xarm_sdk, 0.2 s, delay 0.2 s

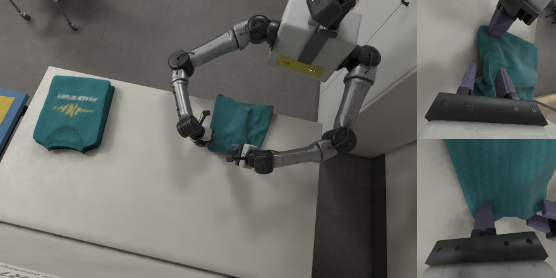R 537 -273 20, -11 57 -82, -16 80 58, 0. L 560 -159 63, -26 -64 -72, -91 -8 40, 39. Base. Camera 919 -194 1138, -33 -8 -94, -33 94 3
right.set_servo_cartesian([537.4, -273.1, 20.1, 144.7, 0.2, -169.0])
right.set_gripper_position(0)
left.set_servo_cartesian([559.7, -158.8, 63.0, 151.1, -34.2, -67.4])
left.set_gripper_position(353)
base.move(0.0, 0.0, 0.0)

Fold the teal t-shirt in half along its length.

right.set_servo_cartesian([536.9, -273.6, 18.3, 144.9, 0.0, -169.0])
left.set_servo_cartesian([560.2, -157.0, 73.8, 153.0, -34.7, -68.6])
left.set_gripper_position(366)
base.move(0.1, -0.2, 0.0)
